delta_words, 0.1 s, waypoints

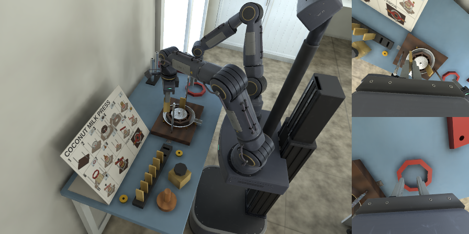R 171 937 1211, 0 100 0, 56 0 83, 34. L 13 780 873, 0 100 0, -11 0 99, 7. Base. Camera 1005, 5 72 70, 100 -7 0

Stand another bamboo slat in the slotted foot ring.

R right 0 tipaway 0 open 1 L right 22 up 12 away 50 ccw 9 close 7 B500500500
